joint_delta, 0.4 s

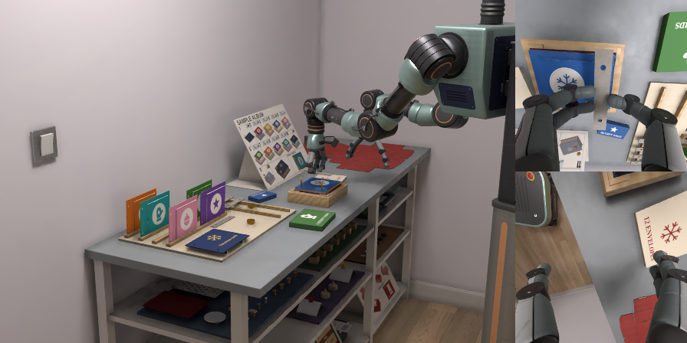R joints 37 -14 60 -12 -94 -6, 616 -118 116, 7 0 -100, 97 22 7, 126, tips 0 -81 142, 12 80 143, -12 79 144. L joints 40 -10 56 -8 -96 -60, 614 150 110, 0 0 -100, -41 91 0, 14, tips 0 16 130, 12 -15 131, -12 -15 131. Torso joints 816. Base. Camera -1075 1701 741, 77 -59 -26, -61 -79 0

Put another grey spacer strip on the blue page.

Rt500500500i500500500m500500500 L507517460514535495486t500496498i500503499m500502499 B500500500
